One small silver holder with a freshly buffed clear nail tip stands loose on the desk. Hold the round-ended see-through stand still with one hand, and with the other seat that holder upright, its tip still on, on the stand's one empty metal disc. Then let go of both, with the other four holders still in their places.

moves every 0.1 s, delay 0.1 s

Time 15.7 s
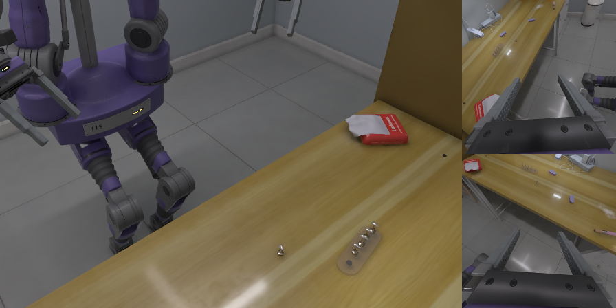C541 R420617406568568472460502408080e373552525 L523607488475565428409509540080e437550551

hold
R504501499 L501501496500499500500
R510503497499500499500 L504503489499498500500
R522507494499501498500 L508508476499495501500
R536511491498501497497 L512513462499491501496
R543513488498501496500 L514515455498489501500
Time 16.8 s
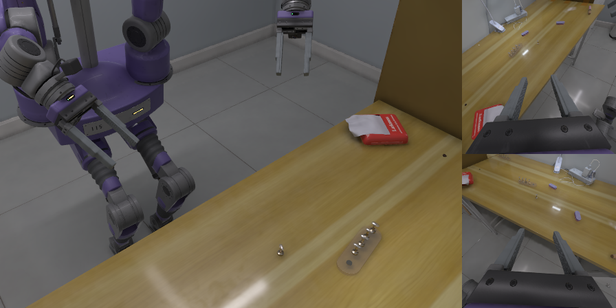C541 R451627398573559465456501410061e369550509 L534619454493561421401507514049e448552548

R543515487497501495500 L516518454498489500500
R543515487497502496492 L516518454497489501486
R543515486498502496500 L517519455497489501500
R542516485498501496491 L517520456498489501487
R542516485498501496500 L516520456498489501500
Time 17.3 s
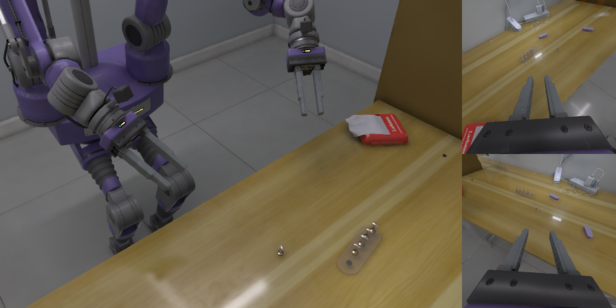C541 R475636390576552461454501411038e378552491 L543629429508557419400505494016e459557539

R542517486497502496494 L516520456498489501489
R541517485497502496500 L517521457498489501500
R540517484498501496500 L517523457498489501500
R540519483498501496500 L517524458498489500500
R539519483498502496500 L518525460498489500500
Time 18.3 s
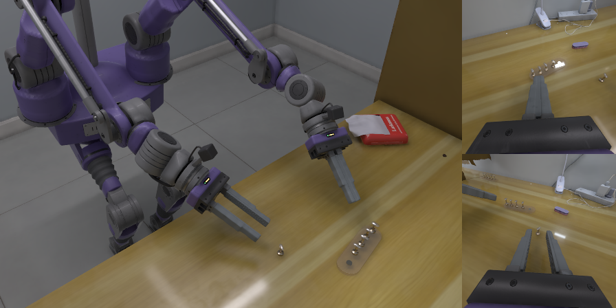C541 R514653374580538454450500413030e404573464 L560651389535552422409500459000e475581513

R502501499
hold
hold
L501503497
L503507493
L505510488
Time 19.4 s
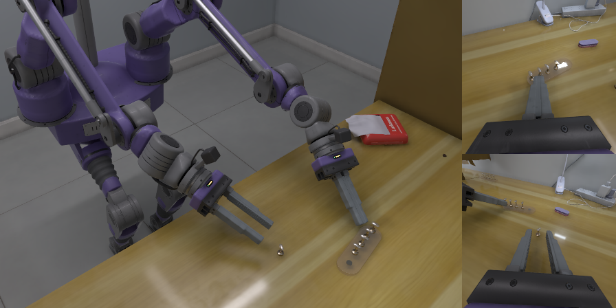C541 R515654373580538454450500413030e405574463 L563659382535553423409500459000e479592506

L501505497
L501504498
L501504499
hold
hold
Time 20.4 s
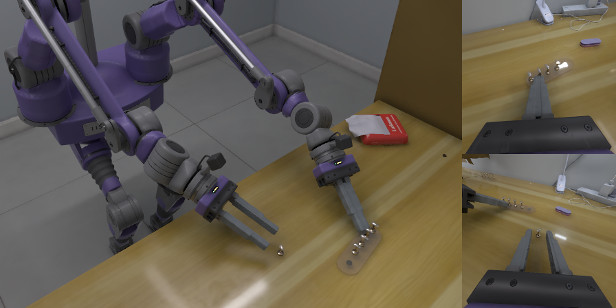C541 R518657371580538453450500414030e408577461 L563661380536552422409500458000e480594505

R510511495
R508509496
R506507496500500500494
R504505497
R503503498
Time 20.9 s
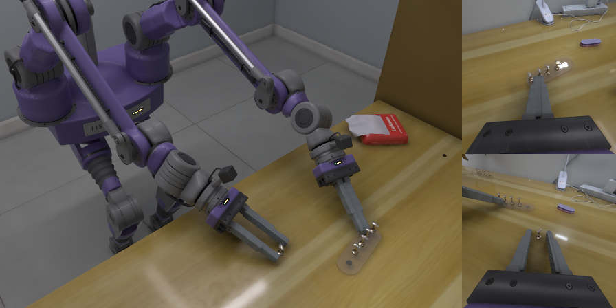C541 R522662369580537453449500414026e412583458 L563661380536552422409500458000e480594505

hold
R501501500
R500501500500500500486
hold
hold
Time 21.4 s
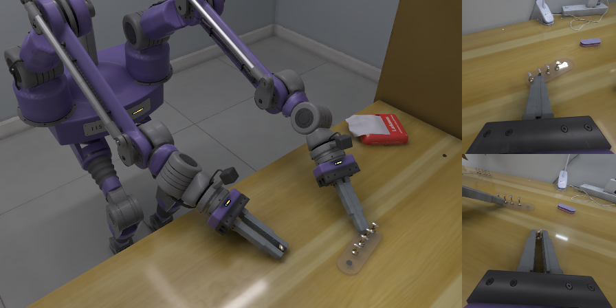C541 R523662369580537453449500414011e412584458 L563661380536552422409500458000e480594505

R501501499500500500497
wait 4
R503497500
R507492500500499500500
R518490501500498500500
R529492501500497500500
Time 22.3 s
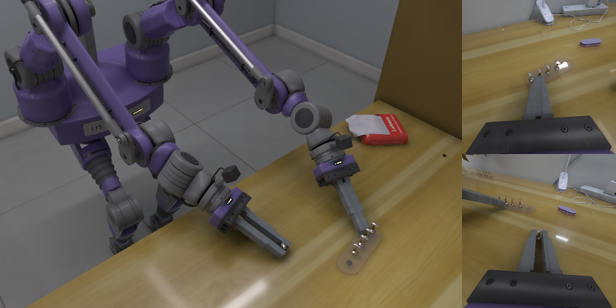C541 R524661369580537453450500414011e412584458 L563661380536552422409500458000e480594505

R535495499500497500500
R535498498500497500500
R526500497500497500500
R515500497
R507500498
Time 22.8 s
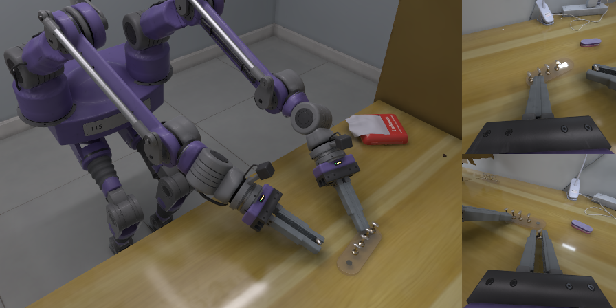C541 R541658368583538458455500411011e418592457 L563661380536552422409500458000e480594505

hold
hold
hold
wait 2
R501502499
hold
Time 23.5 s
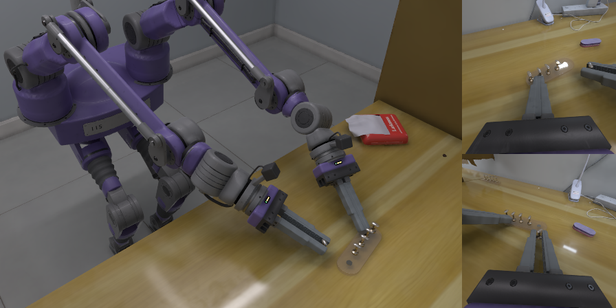C541 R542658368583537458455500411011e419594456 L563661380536552422409500458000e480594505

hold
hold
R505500497
R510500494
R515500492
R518500491
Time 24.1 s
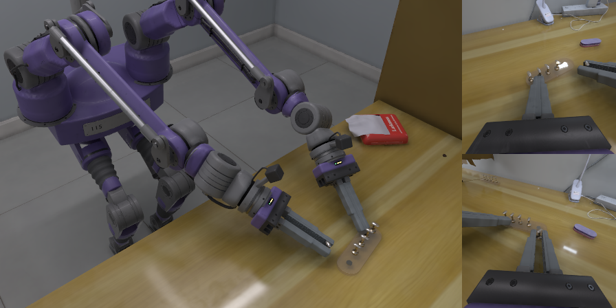C541 R545658366583537458455500411011e421598455 L563661380536552422409500458000e480594505

R517501491
R515502491
R511503493
R508505496
R504505498
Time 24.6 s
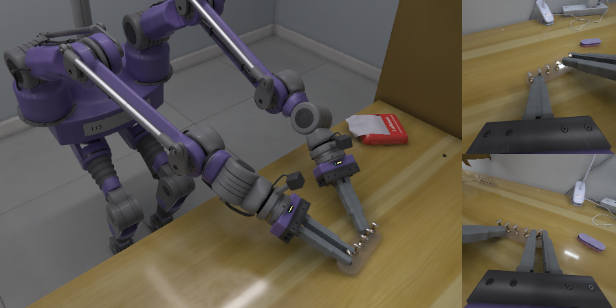C541 R553658362583537458455500411011e425607453 L563661380536552422409500458000e480594505

R502504499
R501504499
R501504499
R500503499
hold
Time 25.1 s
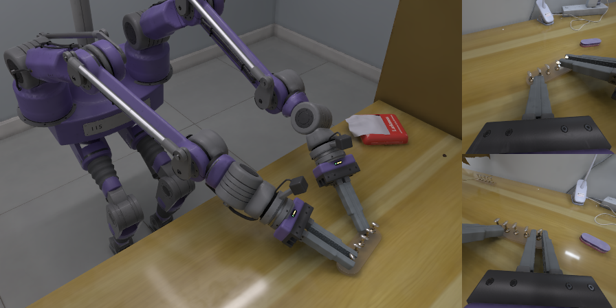C541 R554660362583537458455500411011e426610453 L563661380536552422409500458000e480594505

hold
R500502499500500500506
hold
hold
hold
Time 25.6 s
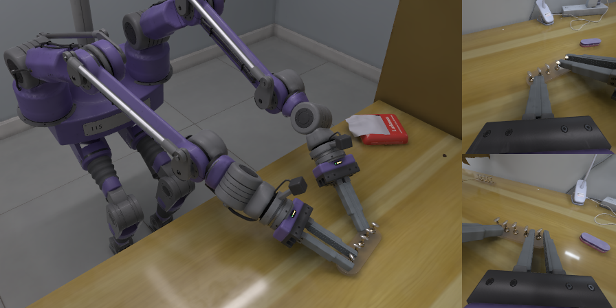C541 R554660362583537458455500411017e426610453 L563661380536552422409500458000e480594505

hold
R498500501
R496499502
R493497503
R490494505
R482488509 L499500502
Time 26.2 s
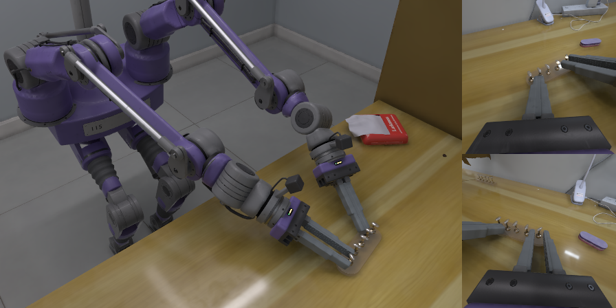C541 R552660363583537458455500411017e425606454 L563661380536552422409500458000e480594505

R474482513500500501524 L498496505501500500517
R470477515 L495488512
R471474515500500500540 L492480519500500500540
R472473515500500500537 L489475525500500501540
R475474514501500500533 L487473529500500501540
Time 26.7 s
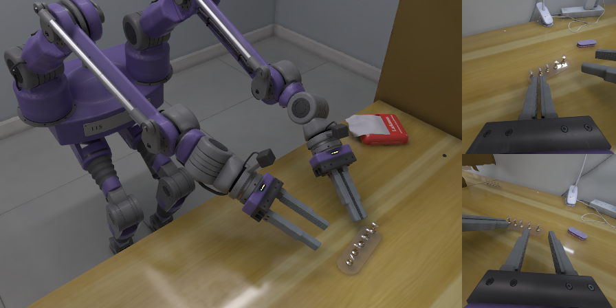C541 R538649369583537458455500411047e415586459 L561656385536552422409500458012e477587509

R481479510 L485473531500500500540
R489487505 L485475531500500500539
R495494501 L489481524
L494487516
L497494507
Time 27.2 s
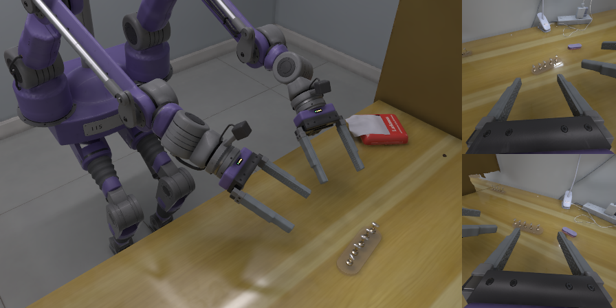C541 R529640374583537458455500411080e408575464 L554642401535552422409500458080e469570521

L499499502
hold
L500500500
hold
hold
R500500501
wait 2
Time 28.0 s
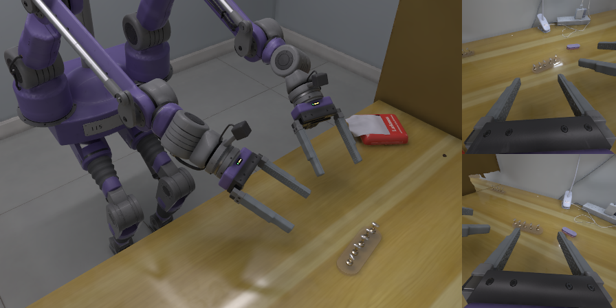C541 R529640374583537458455500411080e408575464 L553641403535552422409500458080e468568523

hold
hold
hold
hold
hold
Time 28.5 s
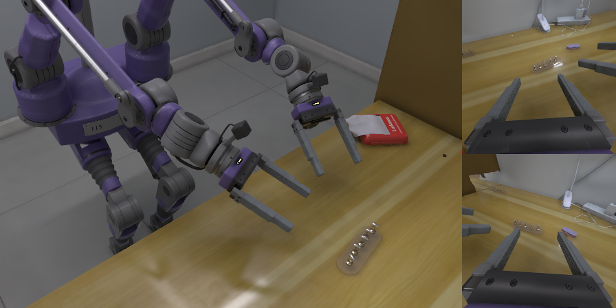C541 R529640374583537458455500411080e408575465 L553641403535552422409500458080e468568523

hold
hold
hold
hold
hold
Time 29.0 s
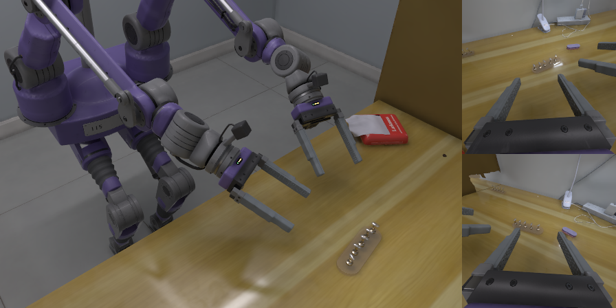C541 R529640374583537458455500411080e408575465 L553641403535552422409500458080e468568523

done
